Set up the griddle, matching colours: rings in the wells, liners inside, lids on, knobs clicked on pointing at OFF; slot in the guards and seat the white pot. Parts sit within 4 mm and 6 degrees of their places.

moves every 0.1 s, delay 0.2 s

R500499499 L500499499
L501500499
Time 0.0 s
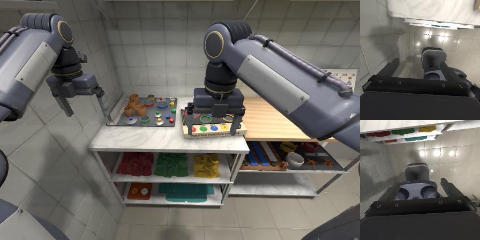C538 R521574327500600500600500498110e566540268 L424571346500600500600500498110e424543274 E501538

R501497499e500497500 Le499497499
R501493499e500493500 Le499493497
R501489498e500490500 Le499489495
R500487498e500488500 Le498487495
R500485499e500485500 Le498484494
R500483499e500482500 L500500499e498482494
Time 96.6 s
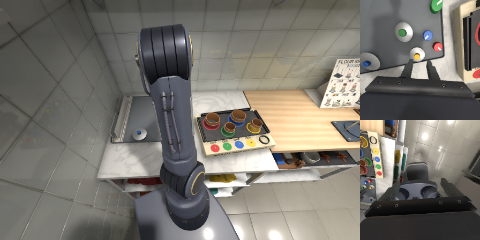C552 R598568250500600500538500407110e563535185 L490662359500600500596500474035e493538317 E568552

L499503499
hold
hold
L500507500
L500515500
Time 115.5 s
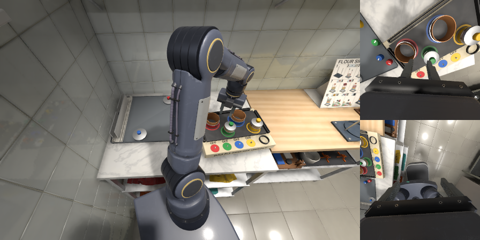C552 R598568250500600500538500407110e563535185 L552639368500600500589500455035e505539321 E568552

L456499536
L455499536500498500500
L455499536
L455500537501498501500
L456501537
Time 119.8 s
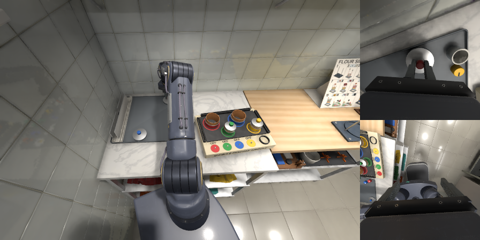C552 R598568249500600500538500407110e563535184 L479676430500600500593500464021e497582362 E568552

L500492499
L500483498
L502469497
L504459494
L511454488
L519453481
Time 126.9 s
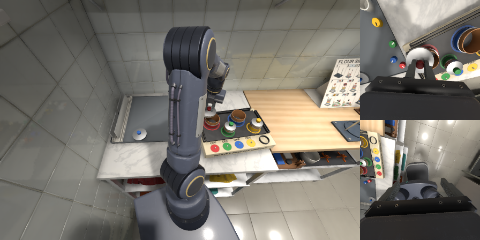C552 R598568250500600500538500407110e563535185 L536644377500600500593500464021e503540322 E568552

L504503494
hold
hold
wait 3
L500501499
L500504500
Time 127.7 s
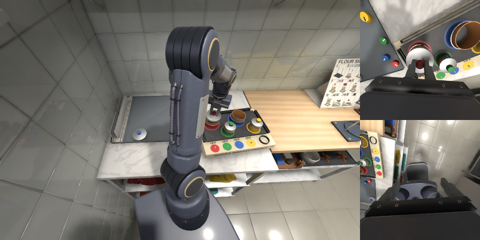C552 R598568250500600500538500407110e563535185 L542646372500600500593500464021e505540322 E568552

L499505499
L499505499
L499505499
L499506499
L499505499
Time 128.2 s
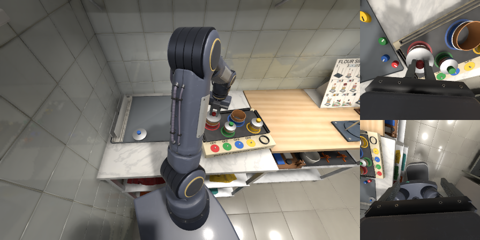C552 R598568250500600500538500407110e563535185 L542648372500600500593500464021e506540323 E568552

L500505499
L500504499
L500503499
hold
hold
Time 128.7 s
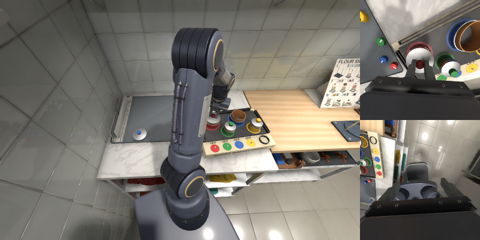C552 R598568250500600500538500407110e563535185 L542652372500600500593500464021e507541324 E568552

L499499499
hold
hold
hold
L500499499500500500511
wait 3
L499499499
hold
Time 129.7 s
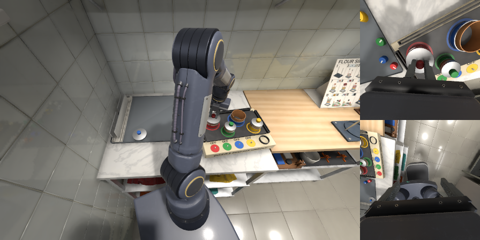C552 R598568250500600500538500407110e563535185 L542652372500600500593500464021e508541324 E568552

L499498499
L499492499
L499484499500500500504
L494475498
L484470497
L467476496500499500500
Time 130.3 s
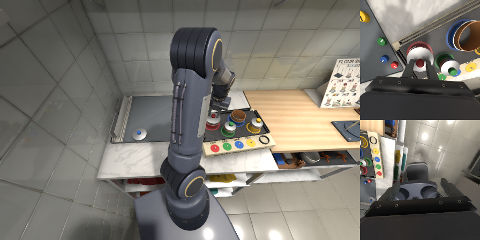C552 R598568250500600500538500407110e562535185 L542650372500600500593500464032e506540323 E568552

L453487494500498500500
L445494492500497500500
L444496492500497500500
L445498493500497500500
L444498493500497500500
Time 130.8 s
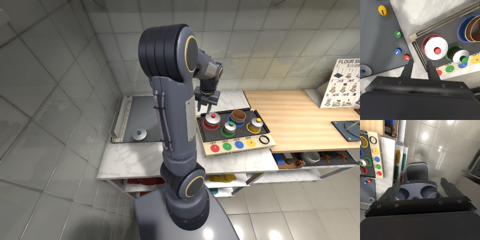C552 R598568250500600500538500407110e563535185 L525639370500600500594500466036e491537314 E568552

L446498493500497501500
L445499493500497501500
L445500493500497501500
L446501493500496500500
L445502493500496500500
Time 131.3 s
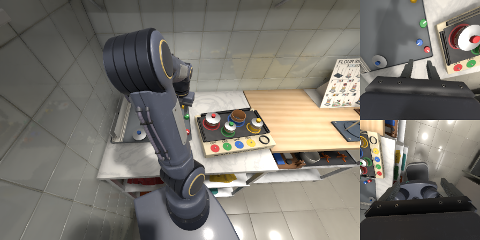C552 R598568250500600500538500407110e563535185 L496639367500600500596500471036e481535304 E568552

L445504493500497500500
L446508493500497501500
L448512494500497501500
L450517494500497500500
L452521494500497500500
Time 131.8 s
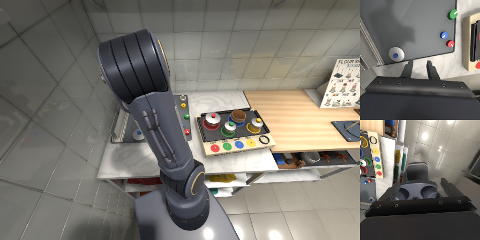C552 R598568250500600500538500407110e563535185 L468641363501600500597499477036e482535302 E568552

L455528496501497501500
L462535497501497501500
L473539497
L483538497500499500500
L492529498
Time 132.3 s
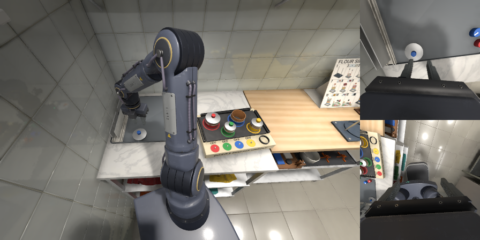C552 R598568250500600500538500407110e563535185 L445654361500600500598500483036e497545331 E568552

L498518498
L500508498
hold
hold
hold
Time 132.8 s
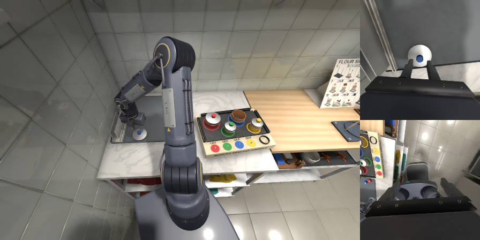C552 R598568250500600500538500407110e563535185 L441667360500600500599500483036e494554343 E568552

hold
L500507500
L500516500
L500520500
L499518499
L499510499501499501500
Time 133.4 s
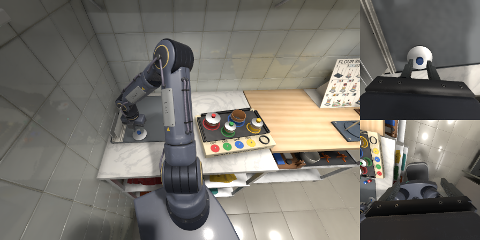C552 R598568250500600500538500407110e563535185 L441672360500600500599500483036e493556345 E568552

L500503499e502504504
Le503502502
L500499499500500500482
hold
hold
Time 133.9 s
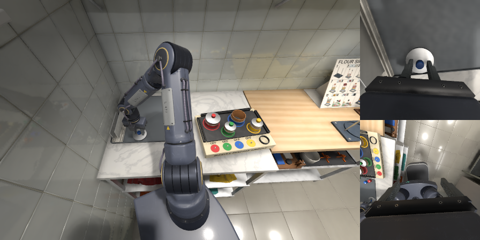C552 R598568250500600500538500407110e563535185 L441676360499600500599501484036e493560348 E568552

hold
hold
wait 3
L500493499
L500484499
L503470499
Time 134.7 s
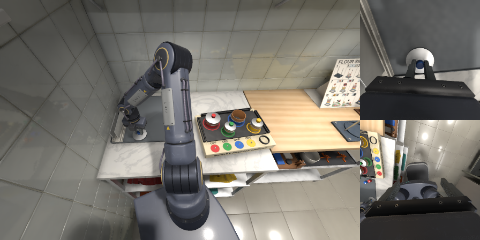C552 R598568250500600500538500407110e563535185 L441676360499600500599501484021e493560348 E568552

L508460500
L517454501
L525453502
L535458503500501500500e495463440
L541465503e470467429
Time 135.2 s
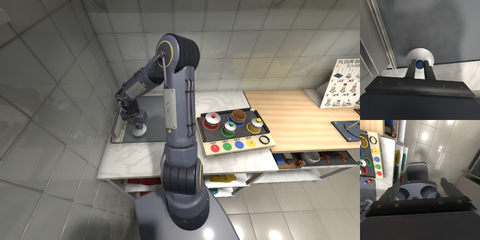C552 R598568250500600500538500407110e563535185 L444660361499600500599501484021e497549337 E568552

L545474504499501499500e454479433
L549478505500501499500e455491448
L550480506500501501500e472497467
L553484506500502501500
L556488506
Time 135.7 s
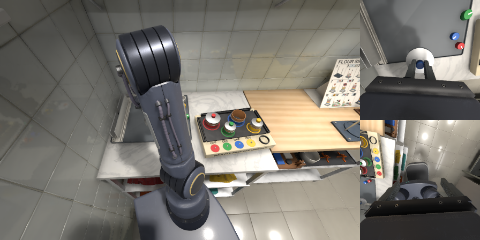C552 R598568250500600500538500407110e563535185 L465644363500600500598500483021e484535305 E568552

L556491506500501499500
L556494506500501499500
L555496506
L556497506500501500500
L556498506500502500500
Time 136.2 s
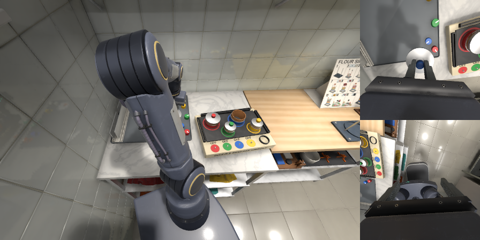C552 R598568250500600500538500407110e563535185 L490638367499600500598501480021e480535303 E568552

L555499506
L556499505500501499500
L554499505500501499500
L555499506500502499500
L555499506
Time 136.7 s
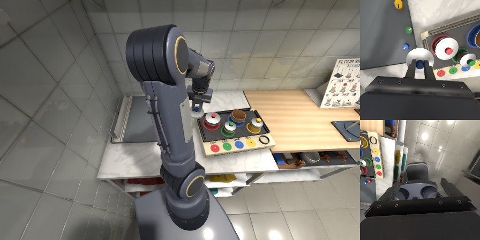C552 R598568250500600500538500407110e563535185 L521637370499600500598501478021e490536313 E568552

L554499505
L555499505501501500500
L555500506501502499500
L554502506500502499500
L554506506
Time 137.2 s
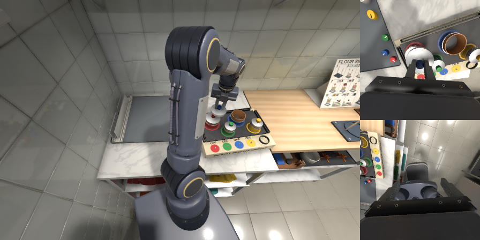C552 R598568250500600500538500407110e563535185 L550637374499600500597501476021e507540322 E568552

L548512505
L539516504
L524516502
L512514501
L502508500
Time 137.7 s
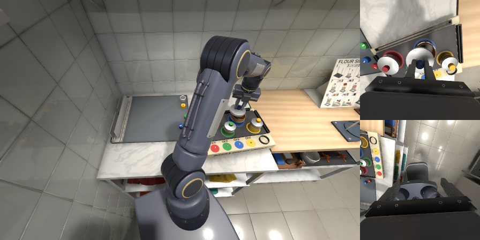C552 R598568250500600500538500407110e562535185 L576642377499600500597501474021e525548329 E568552

hold
hold
hold
L499500499
L499502499
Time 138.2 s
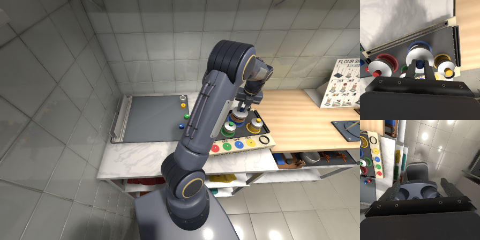C552 R598568250500600500538500407110e562535185 L579646378500600500597500474021e529550330 E568552

L499504499
L499505499
L499505499
L499505499
L499505499
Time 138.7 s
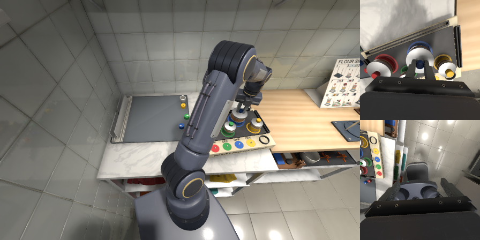C552 R598568250500600500538500407110e562535185 L579649378500600500597500474021e529551331 E568552

L499505499
L500504499
L500504499
hold
hold
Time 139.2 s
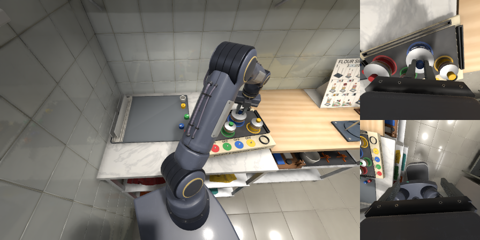C552 R598568250500600500538500407110e562535185 L579652378500600500597500474021e530552331 E568552

hold
hold
L499500499500500500511
hold
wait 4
L500497499
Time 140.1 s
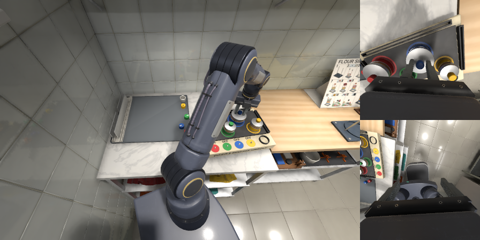C552 R598568250500600500538500407110e562535185 L579652378499600500597501474032e530552332 E568552

L500491499
L499482499500500500512
L496470499
L488465497500502500500
L471475494500509500500
L455488490500516500500
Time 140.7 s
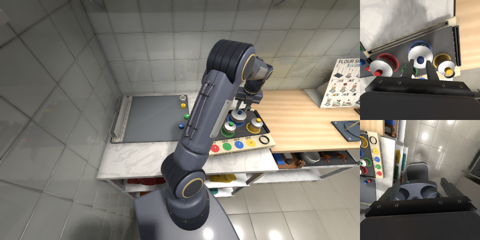C552 R598568250500600500538500407110e562535185 L578644378500600500597500474036e528550330 E568552

L447496489500523500500
L446498489500528500500
L446499489500531500500
L446500488500532500500
L446501488500531501500
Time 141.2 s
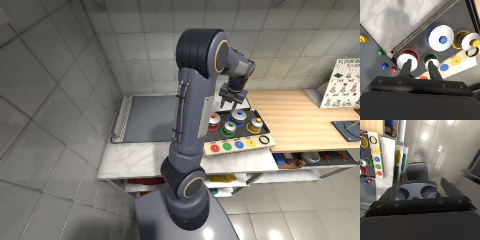C552 R598568250500600500538500407110e562535185 L557639374500600500584500446044e510541324 E568552

L446503489500531501500
L447508489500531500500
L449514489500532500500
L452522490500532500500
L458529491500531501500
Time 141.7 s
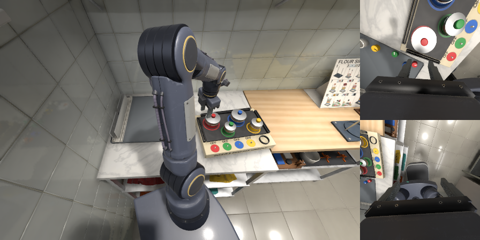C552 R598568250500600500538500407110e563535185 L530641368500600501543500410044e493537315 E568552

L465539493500531501500
L474543495500529500500
L482543496500524500500
L490538497500518500500
L496528498500510501500
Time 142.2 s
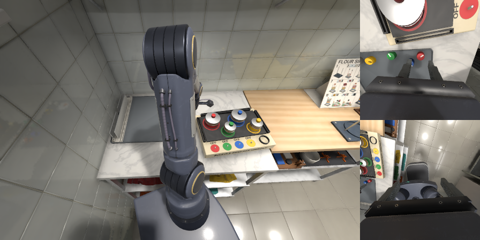C552 R598568250500600500538500407110e563535185 L510660364500600500486500401044e494538318 E568552

L498516499
L500505499
hold
L500499499
hold
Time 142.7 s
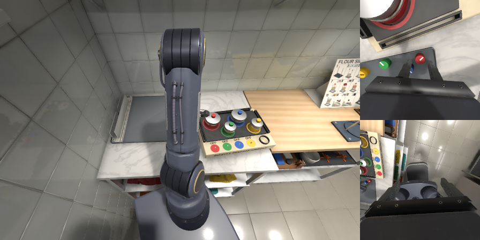C552 R598568250500600500538500407110e563535185 L508670364500600500474500403044e500542328 E568552

L499502499
L499508500
L499514500
L499516500
L500514499
L500508499
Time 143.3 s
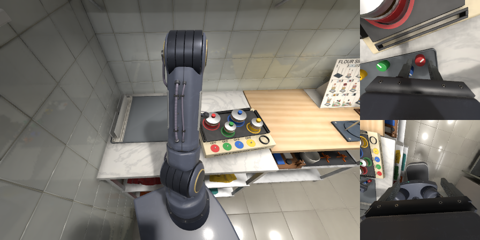C552 R598568250500600500538500407110e563535185 L508675364499600500474500403044e501544331 E568552

hold
hold
L499499499501500499483
hold
hold
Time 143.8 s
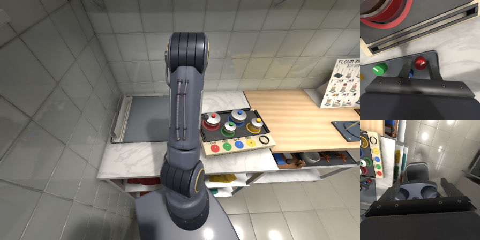C552 R598568250500600500538500407110e563535185 L508678364500600500474500403044e503547334 E568552

hold
hold
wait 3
L500492499500500500490
L500483499
L502471496500497500500
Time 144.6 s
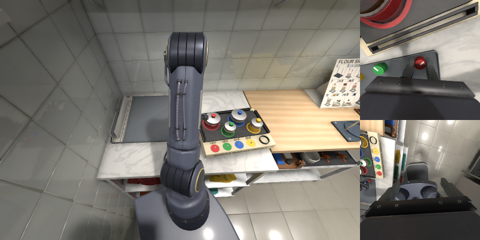C552 R598568250500600500538500407110e563535185 L508678364500600500474500403031e502547334 E568552

L505465493500492500500
L509468491500481500500
L510477490500471500500
L512483489500465500500
L512487488500464500500
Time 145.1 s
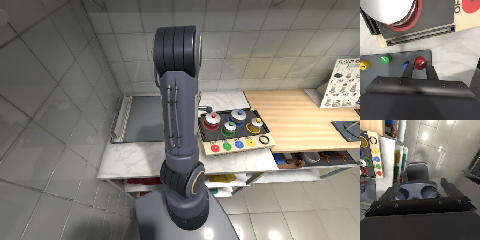C552 R598568250500600500538500407110e563535185 L511663362500600501492501400030e497540322 E568552

L513489487500464500500
L514491486500463499500
L515493486500463499500
L515495486500464500500
L515497485499463500500
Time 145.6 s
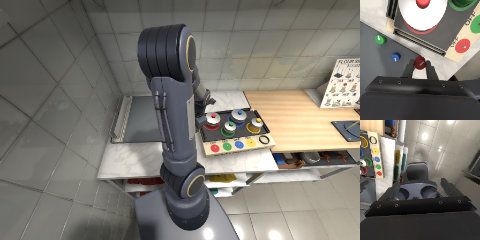C552 R598568250500600500538500407110e563535185 L517658356500600501548501412030e492537315 E568552

L515498485499464499500
L515498485500463499500
L515498485500463500500
L515499485500464500500
L515500485500464500500
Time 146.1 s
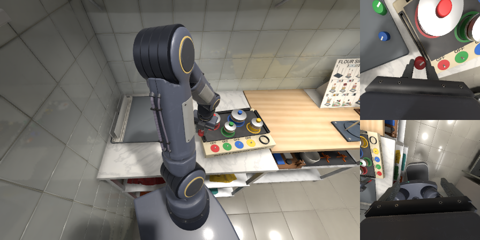C552 R598568250500600500538500407110e563535185 L525657349500600500591500458030e491536314 E568552

L516500485500463500500
L515500486500464500500
L515501486500464500500
L515501485500464499500
L516502484500463499500
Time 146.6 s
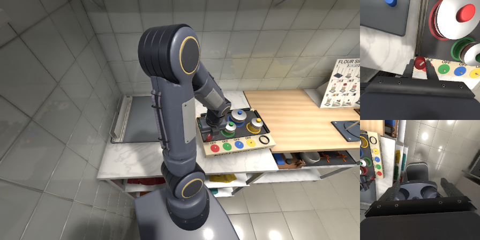C552 R598568250500600500538500407110e563535185 L534657342499600500596501527030e493537315 E568552

L516504484500466500500
L513506487500476500500
L509507490500486500500
L504504494500494500500
L501501497
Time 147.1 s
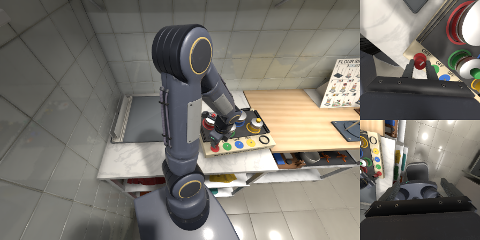C552 R598568250500600500538500407110e563535185 L542659335499600500569500573030e499537316 E568552

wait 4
L499500500
hold
L499500500
hold
hold
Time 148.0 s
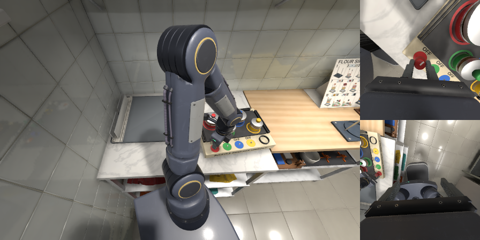C552 R598568250500600500538500407110e563535185 L542660334499600500566501575030e502537317 E568552

L499500500
L499503499
L500505499500499500500
L499505499
L499505500
L499505499
L499505499
